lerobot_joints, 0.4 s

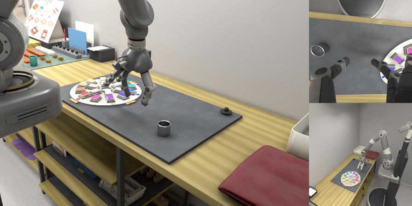R joints 34 21 26 131 -20 32 -94, 466 -52 105, 6 6 -100, 5 100 6, 62, tips 0 -44 176, 30 125 157, 0 42 178, -30 124 157. Torso joints 780. Base. Camera -212 -668 492, 72 56 -41, 63 -78 4
{"j1.pos": 34.0, "j2.pos": 20.7, "j3.pos": 26.4, "j4.pos": 130.9, "j5.pos": -19.7, "j6.pos": 32.2, "j7.pos": -94.4, "grip.pos": 41, "thumb_x.pos": 0.0, "thumb_y.pos": -43.6, "thumb_z.pos": 175.8, "index_x.pos": 30.3, "index_y.pos": 124.7, "index_z.pos": 157.0, "middle_x.pos": 0.0, "middle_y.pos": 41.7, "middle_z.pos": 177.9, "ring_x.pos": -30.3, "ring_y.pos": 124.2, "ring_z.pos": 157.4, "t1.pos": 780.4, "forward.pos": 0.0, "left.pos": 0.0, "turn_left.pos": 0.0}

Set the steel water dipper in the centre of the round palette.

{"j1.pos": 44.4, "j2.pos": 23.1, "j3.pos": 24.8, "j4.pos": 127.5, "j5.pos": -20.9, "j6.pos": 36.1, "j7.pos": -107.7, "grip.pos": 41, "thumb_x.pos": 0.0, "thumb_y.pos": -44.2, "thumb_z.pos": 175.4, "index_x.pos": 30.3, "index_y.pos": 124.3, "index_z.pos": 157.3, "middle_x.pos": 0.0, "middle_y.pos": 41.7, "middle_z.pos": 177.6, "ring_x.pos": -30.3, "ring_y.pos": 124.8, "ring_z.pos": 157.5, "t1.pos": 780.4, "forward.pos": 0.1, "left.pos": 0.0, "turn_left.pos": 0.0}
